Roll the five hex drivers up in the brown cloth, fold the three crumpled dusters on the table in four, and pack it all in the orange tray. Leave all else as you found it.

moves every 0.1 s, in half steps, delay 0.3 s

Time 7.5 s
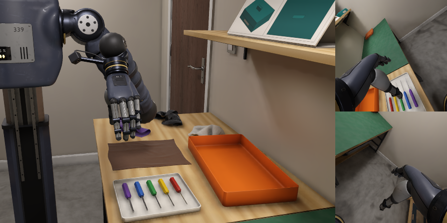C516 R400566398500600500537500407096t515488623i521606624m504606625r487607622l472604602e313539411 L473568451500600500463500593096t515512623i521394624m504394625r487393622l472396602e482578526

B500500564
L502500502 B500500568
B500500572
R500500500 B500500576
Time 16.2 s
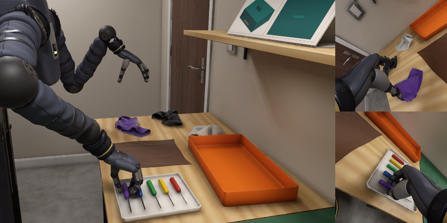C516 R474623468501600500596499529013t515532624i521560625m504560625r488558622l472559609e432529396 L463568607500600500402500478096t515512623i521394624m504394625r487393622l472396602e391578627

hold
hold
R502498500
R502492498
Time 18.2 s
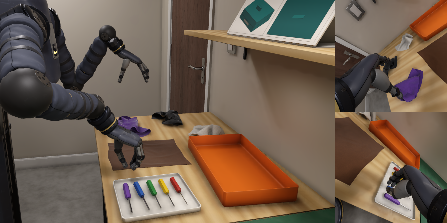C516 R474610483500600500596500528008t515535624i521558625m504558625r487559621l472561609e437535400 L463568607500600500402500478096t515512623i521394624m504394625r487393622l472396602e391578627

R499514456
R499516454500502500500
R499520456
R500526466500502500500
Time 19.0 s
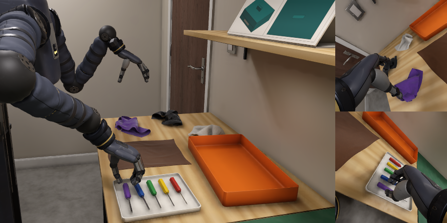C516 R474618469500600500597500526022t515528624i521565625m504565625r487566621l472568609e432527395 L463568607500600500402500478096t515512623i521394624m504394625r487393622l472396602e391578627

hold
hold
R500500500
R500504500
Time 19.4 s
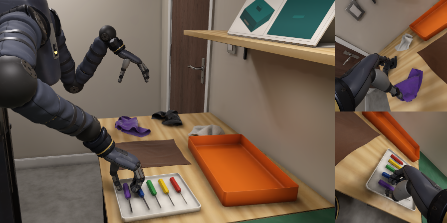C516 R474621468500600500597500526022t515528624i521565625m504565625r487566621l472568609e432529396 L463568607500600500402500478096t515512623i521394624m504394625r487393622l472396602e391578627

R500508500
R500510500
R500512500
R500512500
R498514500
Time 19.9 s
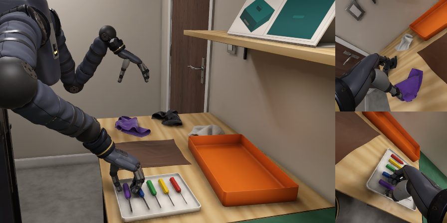C516 R474622468500600500597500526022t515528624i521565625m504565625r487566621l472568609e432530396 L463568607500600500402500478096t515512623i521394624m504394625r487393622l472396602e391578627

R498514500m500502501
hold
Rm500503502
Rm500504502
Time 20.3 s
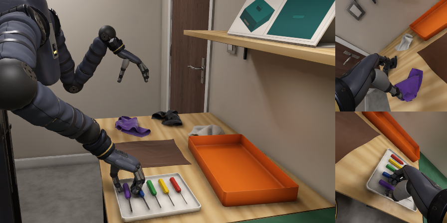C516 R474623469502600500597498526021t515528624i521565625m504563624r487566621l472568609e432531396 L463568607500600500402500478096t515512623i521394624m504394625r487393622l472396602e391578627

Rt500501500r500499500l500499500
Rt500506499i500498500m500501501
R498510500t501511497i500495499m500499500
R498508500t501516495i500492498m500498500
R496504498t500497501i500501500m500501501
R494502498t499492503i500502501
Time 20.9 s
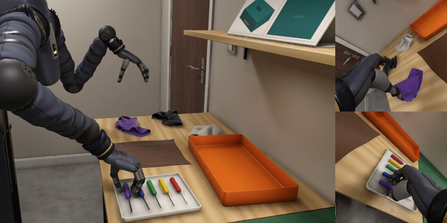C516 R474623469502600500597498526015t515533623i521563625m504563624r487565621l472567609e432531396 L463568607500600500402500478096t515512623i521394624m504394625r487393622l472396602e391578627

Rt499490503m500502502
R494502498t500496501
R492504497m501501501
R494508500t500501499
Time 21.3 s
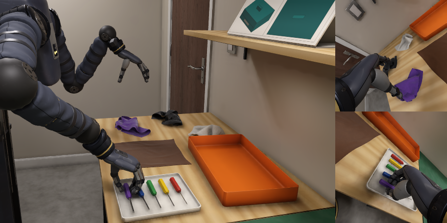C516 R474622468501600500597499526019t515530625i521564626m504563625r487565621l472567609e432530396 L463568607500600500402500478096t515512623i521394624m504394625r487393622l472396602e391578627

R496510500
hold
R498504500
Rm499500500
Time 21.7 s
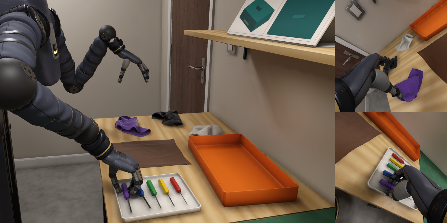C516 R473624468500600500597500526018t515531624i521564626m505564626r487565621l472567609e432530396 L463568607500600500402500478096t515512623i521394624m504394625r487393622l472396602e391578627

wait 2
Rt500503501i500494500m500494500r500496500l500495500
hold
Rt500504500i500494499m500494499r500496500l501494500
Ri500498499m500499499r500494500l501494500
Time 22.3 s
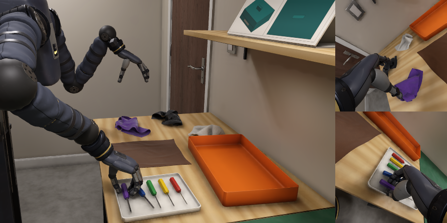C516 R473624468501600500597499526018t515531624i521564626m504564626r487565621l472567609e432530396 L463568607500600500402500478096t515512623i521394624m504394625r487393622l472396602e391578627

Rt501508497i500496498m500498498
Rt501512496i499494498r500496500
Rm501497499r500499499
Ri499493498m501496499r500498499l500499500
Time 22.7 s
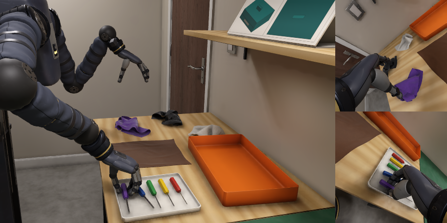C516 R472623468500600500597500526014t515532625i521561626m504561626r487559622l473559609e432530396 L463568607500600500402500478096t515512623i521394624m504394625r487393622l472396602e391578627

Ri500493498
Rr500499500
hold
hold
